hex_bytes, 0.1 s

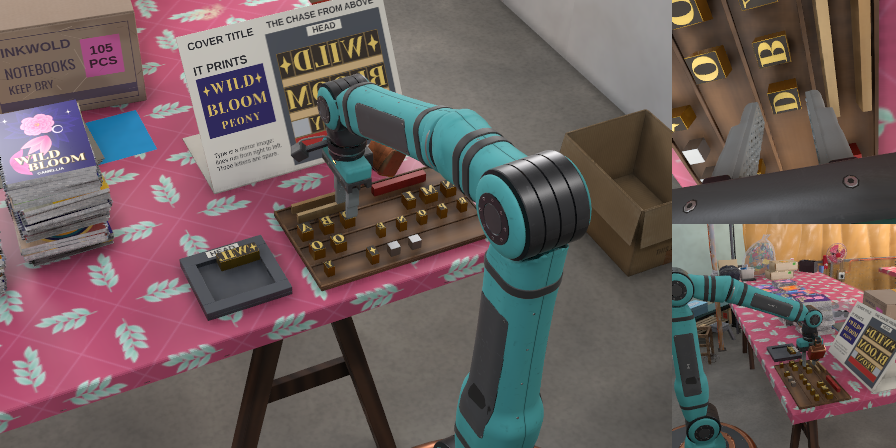R 11 1321 1541, -1 100 0, -41 0 91, 35. Camera 1378, 0 66 75, 100 1 0

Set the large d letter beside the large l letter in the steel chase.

800800800800800800AEF
